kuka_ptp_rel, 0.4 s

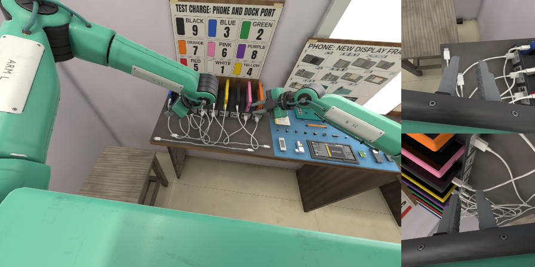R joints 64 51 -73 101 -96 45 -76, 653 -157 134, 36 61 -71, -74 -27 -61, 22. L joints 105 20 -120 108 -100 104 -21, 550 188 175, 19 67 -71, 96 -26 0, 25. Torso joints 648. Base. Camera 129 9 630, 58 8 -81, 14 -99 0

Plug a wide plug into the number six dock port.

R: PTP_REL {A1 8.88, A2 -4.33, A3 -6.44, A4 0.21, A5 -4.62, A6 24.02, A7 19.29}
L: PTP_REL {A1 -0.14, A2 -0.12, A3 0.00, A4 -0.22, A5 0.11, A6 0.05, A7 0.15}
